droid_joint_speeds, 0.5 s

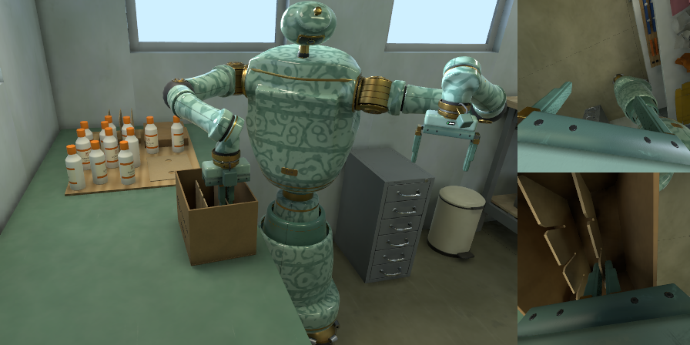R joints 102 12 -93 71 -122 106 -15, 573 -49 106, 0 0 -100, -64 77 0, 8. L joints 128 89 -92 118 162 -146 90, 358 440 238, 0 0 -100, 0 -100 0, 110. Torso joints 261. Base. Camera 1366 323 617, -85 -31 -43, -36 93 4

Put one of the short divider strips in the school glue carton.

[0.05, 0.00, 0.00, 0.00, 0.02, 0.04, -0.02, 0.92, 0.00, 0.00, 0.00, 0.00, 0.00, 0.00, 0.00, 0.00, 0.000, 0.000, 0.000, 0.000]
